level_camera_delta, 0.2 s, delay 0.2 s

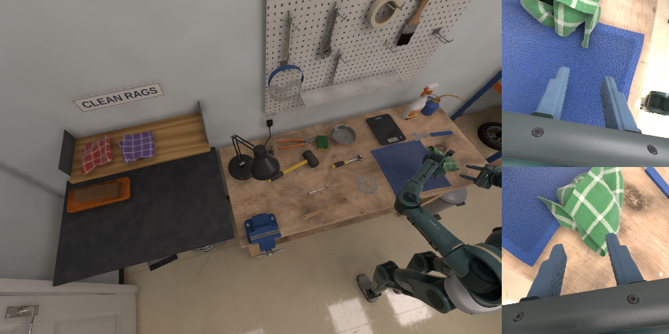R 1083 1141 560, -24 71 66, 49 -50 71, 45. L 934 1160 578, 54 83 14, 25 1 -97, 36. Base. Camera 1218, -4 88 47, 100 4 0

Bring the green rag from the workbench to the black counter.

R501504501502497498500 L502503503500500498500
